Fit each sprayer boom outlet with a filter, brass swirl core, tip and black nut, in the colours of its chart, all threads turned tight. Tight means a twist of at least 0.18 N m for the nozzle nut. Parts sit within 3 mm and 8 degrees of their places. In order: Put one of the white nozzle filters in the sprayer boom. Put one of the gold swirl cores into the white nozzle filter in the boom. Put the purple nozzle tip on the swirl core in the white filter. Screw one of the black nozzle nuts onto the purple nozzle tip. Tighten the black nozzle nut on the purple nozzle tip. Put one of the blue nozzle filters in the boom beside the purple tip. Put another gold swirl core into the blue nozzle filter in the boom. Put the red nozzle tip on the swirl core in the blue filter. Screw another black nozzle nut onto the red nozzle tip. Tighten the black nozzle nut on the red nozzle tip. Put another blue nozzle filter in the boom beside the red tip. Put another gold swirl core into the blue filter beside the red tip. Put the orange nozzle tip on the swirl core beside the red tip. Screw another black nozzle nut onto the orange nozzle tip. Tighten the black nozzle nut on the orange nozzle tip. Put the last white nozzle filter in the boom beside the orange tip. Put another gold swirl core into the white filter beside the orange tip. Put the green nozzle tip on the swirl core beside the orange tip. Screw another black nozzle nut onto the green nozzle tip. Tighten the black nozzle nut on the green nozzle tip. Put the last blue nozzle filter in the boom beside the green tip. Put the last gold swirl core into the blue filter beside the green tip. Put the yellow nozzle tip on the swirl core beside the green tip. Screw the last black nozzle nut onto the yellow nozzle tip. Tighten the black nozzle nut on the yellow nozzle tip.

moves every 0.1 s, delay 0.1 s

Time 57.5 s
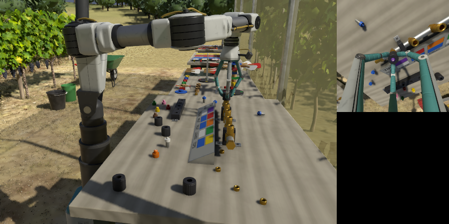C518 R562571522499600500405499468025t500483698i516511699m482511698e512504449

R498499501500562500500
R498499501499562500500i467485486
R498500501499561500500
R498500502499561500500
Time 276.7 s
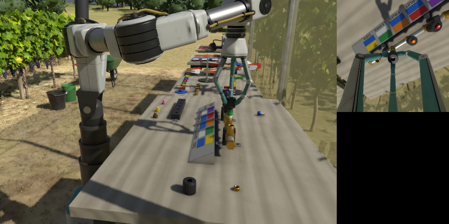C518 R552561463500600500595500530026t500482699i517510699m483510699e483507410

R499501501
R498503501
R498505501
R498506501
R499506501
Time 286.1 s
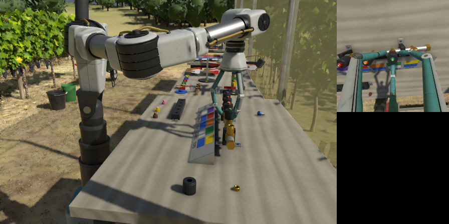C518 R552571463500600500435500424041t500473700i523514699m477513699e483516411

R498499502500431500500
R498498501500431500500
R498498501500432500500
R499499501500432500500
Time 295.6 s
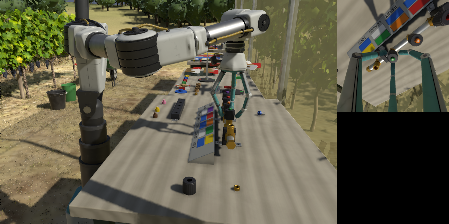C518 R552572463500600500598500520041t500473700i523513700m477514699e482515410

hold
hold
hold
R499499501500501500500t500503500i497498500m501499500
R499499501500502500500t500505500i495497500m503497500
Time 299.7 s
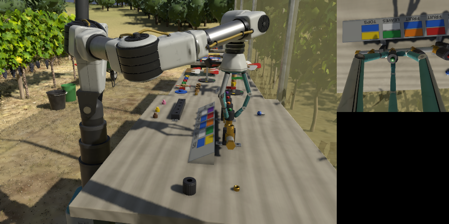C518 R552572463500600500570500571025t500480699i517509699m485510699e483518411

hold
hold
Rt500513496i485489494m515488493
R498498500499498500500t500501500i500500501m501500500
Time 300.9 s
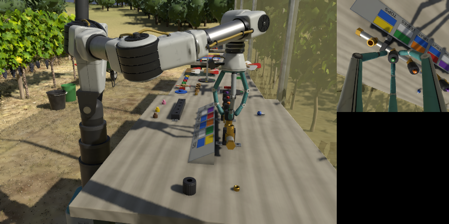C518 R552572463500600500504500600040t500474699i523513699m477514699e483518411

R499498502500428500500t500499500
R499498501500427500500m500499500
R498499501500427500500
R498499500500427500500
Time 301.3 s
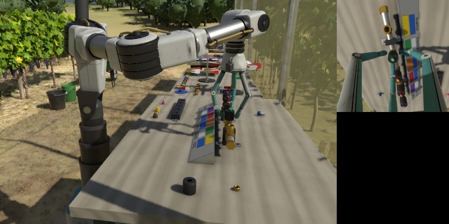C518 R552572463500600500438500578041t500473699i524514699m477514700e483517411

R499499501500428500500
R499499501500428500500
R499499501500428500500
R499499501500427500500e499497499
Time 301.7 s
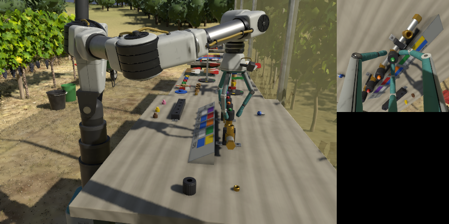C518 R552572463500600500400500508042t500473699i524514699m476514700e483517410

R499498501500427500500
R499498501500427500500
R499498501500428500500
R499499501500428500500
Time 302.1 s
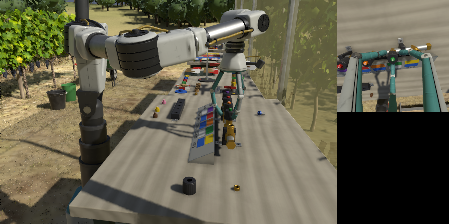C518 R552572463500600500433500426042t500473699i524514699m476513700e482516410

R499498501500428500500
R499499501500431500500
R499498501500450500500
R498499501500472500500
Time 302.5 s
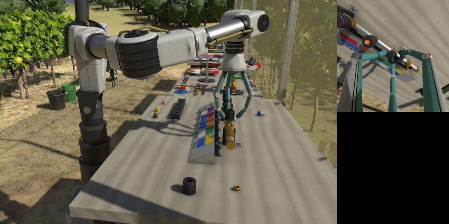C518 R552572463500600500497500400042t500473699i524514699m476513700e482516410

hold
hold
hold
hold
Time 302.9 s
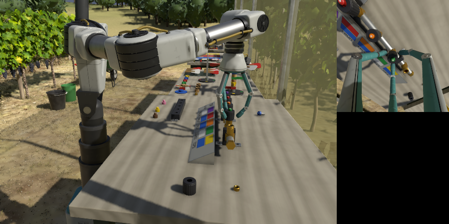C518 R552572463500600500521500402042t500473699i524514699m476513700e482516410

Rt500504500i496498500m505498500
R499498501500501500500
R499498501500503500500i496498500m504497500
R499498501500506500500t500504500i496498500m504497500
R499499501500514500500i496498500m504497500
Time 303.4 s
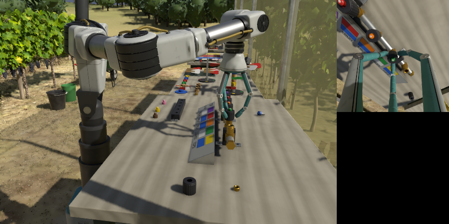C518 R552572463500600500520500402032t500477699i520512699m481511700e482516410

R499499501500525500500t500504500i496498500m505498500
R499499501500541500500t500500501i499499500m502499499e500498500
R500499501500555500500t500509497i488493496m512492495
R500499501500564500500t500518493i477487490m523484489
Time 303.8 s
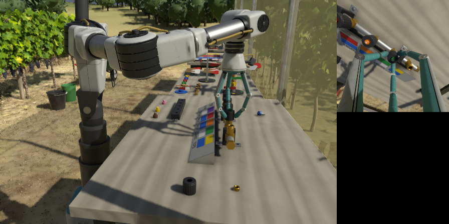C518 R552572463500600500488500401029t500478700i518510700m483511700e482516410

R499499501500567500500t500525490i469484486m530479485
R499498501500568500500i471484487
R499498501499569500500t500516495i480489492m521484491
R499498501499569500500i481488492
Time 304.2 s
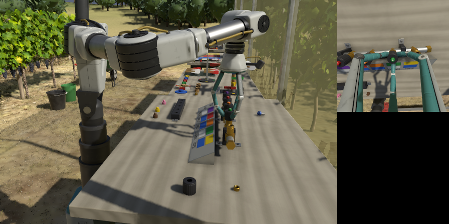C518 R552572463500600500424500435025t500481698i515510699m484511699e482516410

R499498501499568500500
R499498501500560499500m521484491
R500498501500552499500t500518494i478487490m523482489e500499500
R500498501500545500500t500520493i474485489m526480488
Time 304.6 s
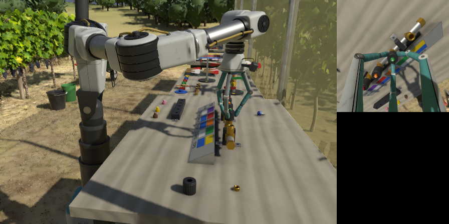C518 R552572463499600500400499495026t500480698i516510699m484511699e482517410

R500498501500542500500t500523492i471483487m529478486
R500498501499541500500
R500498501499540500500
R500498501499540500500m529477486
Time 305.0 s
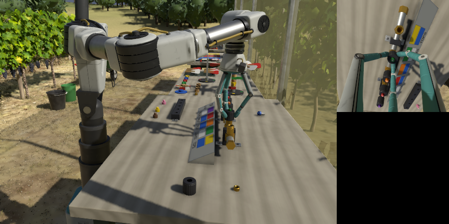C518 R552573463499600500412500548025t500481698i516510699m484511699e482517410

R500498501500540499500
R499498501500541499500
R499498500500541499500
R500498500499541500500i470485487m527476486
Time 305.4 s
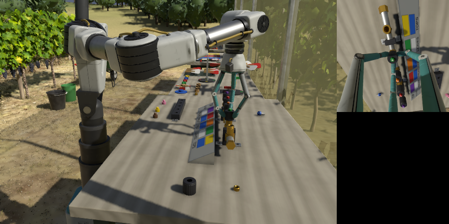C518 R552573463500600500442500581025t500480698i517509699m485511699e482518410

R499498500499539500500
R499499501500499500500m525474486
Ri468487486m524473486
hold
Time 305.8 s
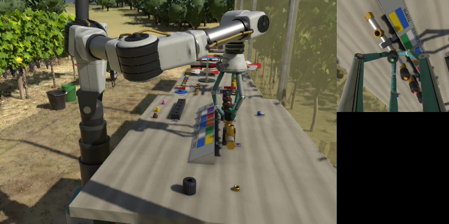C518 R552573463500600500464500593025t500480698i517508699m486511699e483518411

hold
Ri471485487
hold
R499498501500505500500
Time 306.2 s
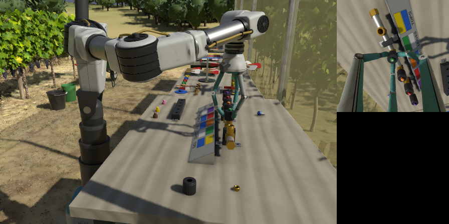C518 R552573463500600500456500590025t500480698i515510699m484510699e482518410

R499498501499511499500
R500498501499517499500
R500498500499520500500
R499498500500521500500
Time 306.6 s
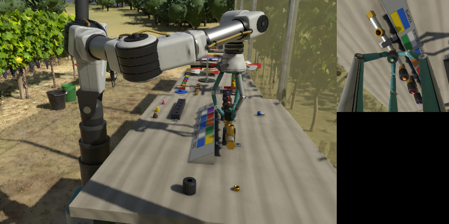C518 R552573463501600500466500594025t500480698i517508699m485511699e482518410

R499499500500521500500i468487486
R498498500500516500500
R499498501500510500500i467489486m525474486
Ri466491487
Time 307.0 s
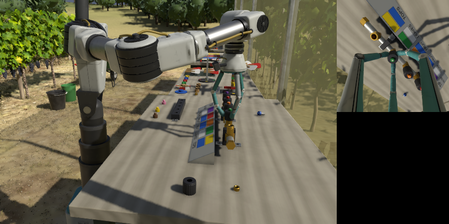C518 R552573463500600500486500599025t500481698i518506699m485511699e482519410

hold
Ri465492487m524472486
hold
Rt500515495i478493492m518484492
R499499501500502500500t500503499i494499499m504496499
R499499501499503500500t500499500i501500500m499500500
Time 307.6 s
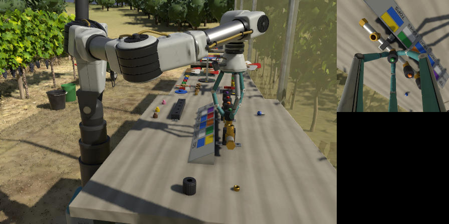C518 R552573463500600500488500599025t500481698i518506699m485511699e482519410

Rt500499500i501501500m498500500
R499499501t500498500i501501500m498500500
Rt500498500i501502500m498500500
Rt500494500i504505500m493502500
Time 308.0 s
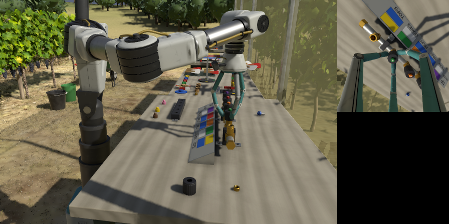C518 R552573463500600499491501600030t500479698i521507699m483513699e483519411

Rt500495501i504506500
Ri503505500
Rm498500500
Rt500499500
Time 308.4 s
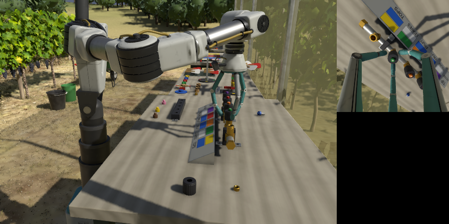C518 R552573463500600499491501600042t500473699i525513699m477515699e483519411

R499498502
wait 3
R499484501
R499469501
R499457501e504481502
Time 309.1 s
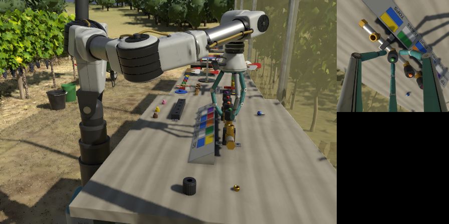C518 R552572463500600499491501600043t500472699i525513699m476514699e483518411

R498456501e502475501
R498468501500500500500e499479499
hold
R499493501
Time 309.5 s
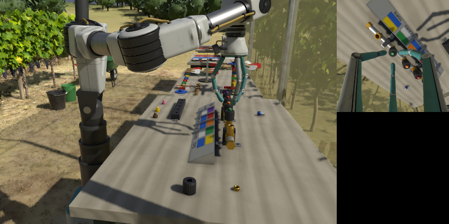C518 R552559463500600500491501600043t500472699i525513699m476514699e484511412

hold
R499498501
hold
B500500505
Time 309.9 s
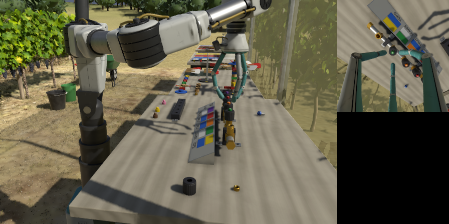C518 R552558463500600500491500600043t500472699i525513699m476514699e484510412

B502499519
B503499537
B504499550
B504499554
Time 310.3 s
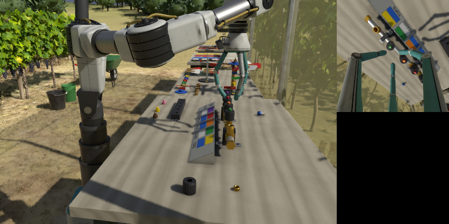C518 R556557471500600500485500599043t500472699i525513699m476514699e492510416

B504499549
B503499535
B502499516
hold
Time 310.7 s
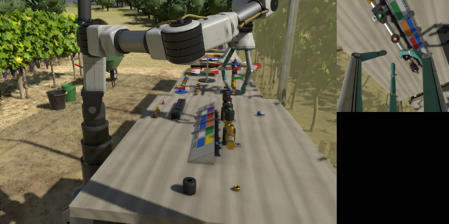C518 R566558492500600499472501596043t500472699i525514699m476514699e510510428

hold
hold
hold
hold
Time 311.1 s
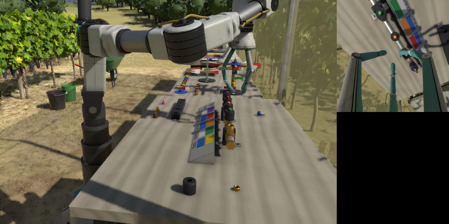C518 R566557492500600500471500596043t500472699i525514699m476514699e510510428

hold
R499498502t500502500i498500500m502498500
R500498503500498500500t500503499i495498499m505497498
R502498504500493500500t500514496i482490494m518489494
R503499506500488500500t500500501i499500500m501500500
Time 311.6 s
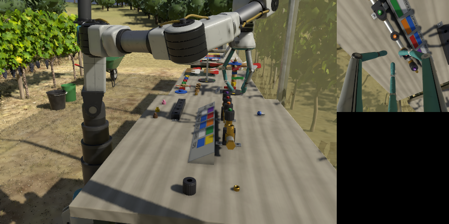C518 R566557492500600500470500595037t500474699i522512699m479512698e511510428

R504500507500482500500t500509498i490494497m511494497
R505502508500478500500t500494503i509505504m491506504
R505503508500476500500
R505503508500475500500m491505503
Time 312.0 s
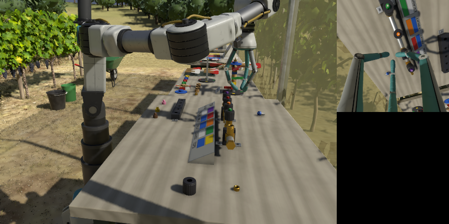C518 R568558494500600500452500588025t500479698i516509698m485509698e512510430

R505503508500475500500t500498500
R505503508500475499500
R505503508500475499500
R505503508500475499500
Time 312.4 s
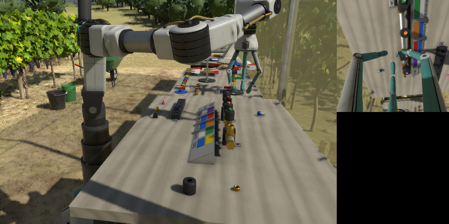C518 R570559496500600500432500573037t500475699i521512700m479512700e514511432

R505503507500475500500
R505503507500475500500
R505503508500475500500
R505504508500476500500
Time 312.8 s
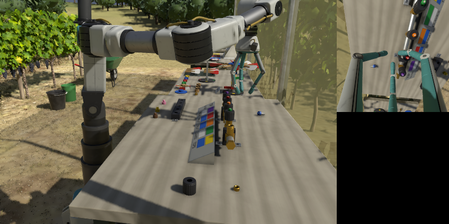C518 R572561499500600500412500548037t500475699i522512700m479512700e515511434

R505504508500476500500
R505504507500475500500
R505503507500475500500
R504503508500475499500
